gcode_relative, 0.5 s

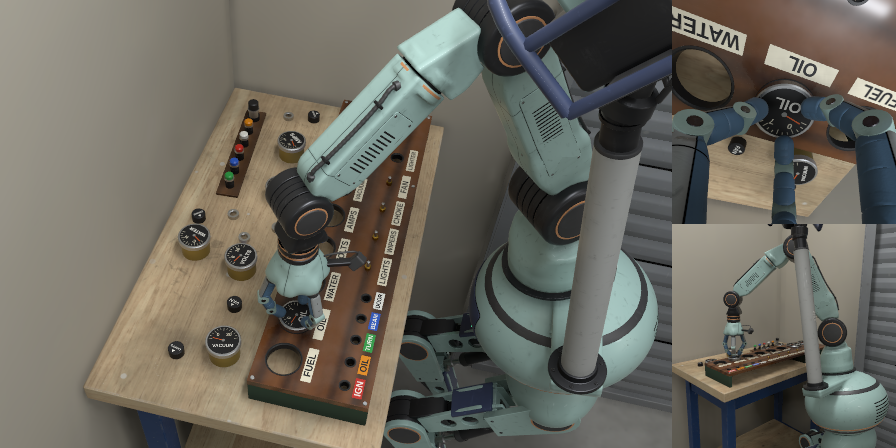R 334 233 88, 0 0 -100, 17 98 0, 33, tips 0 -23 147, 21 12 147, -22 13 147. Camera 172 896 1084, 11 -65 -75, -97 -22 5

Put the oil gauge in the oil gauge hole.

G91 G1 X-0.1 Y0.1 Z-18.1 A0.0 B0.0 C0.0 S11.2
M100 (thumb) 0.0 7.1 0.3
M100 (index) -4.4 -1.6 0.0
M100 (middle) 5.4 -2.1 0.0
